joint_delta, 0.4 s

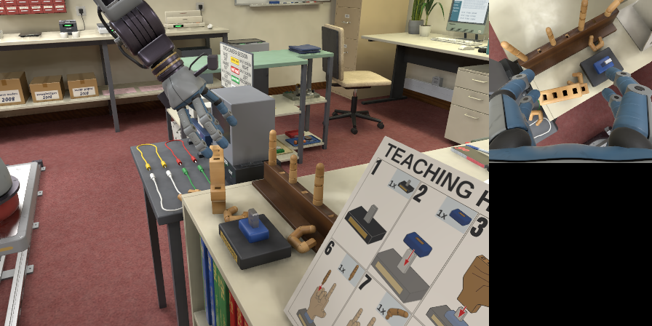R joints -1 10 139 88 -17 26, 763 -66 183, 51 -28 -82, -48 -88 0, 107, tips 18 -62 147, 18 61 147, -18 61 146, -18 -61 147. Torso joints 375. Camera 529 -791 460, 34 85 -41, 93 -37 -1

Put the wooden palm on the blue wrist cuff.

R495506523262539654501t500499500i500500500m500500500r500500500
